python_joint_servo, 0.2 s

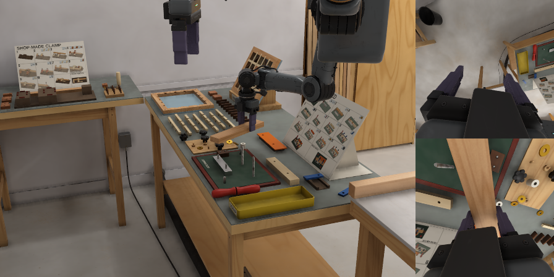R joints 4 0 42 89 -53 -93 -47, 372 -443 128, 0 0 -100, 84 -54 0, 49. L joints 0 135 4 111 -74 43 119, 371 466 632, 0 0 -100, 0 -100 0, 94. Torso joints 781. Base. Camera 62 1597 883, 21 -91 -36, -98 -22 -2
right.servo_j([0.065, 0.003, 0.740, 1.546, -0.920, -1.620, -0.817])
right.gripper.move(0.049)
left.servo_j([0.004, 2.356, 0.070, 1.938, -1.289, 0.746, 2.077])
left.gripper.move(0.094)
torso.move(0.781)
base.move(0.000, 0.000, 0.000)

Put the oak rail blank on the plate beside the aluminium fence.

right.servo_j([0.035, -0.025, 0.693, 1.590, -0.843, -1.622, -0.700])
right.gripper.move(0.040)
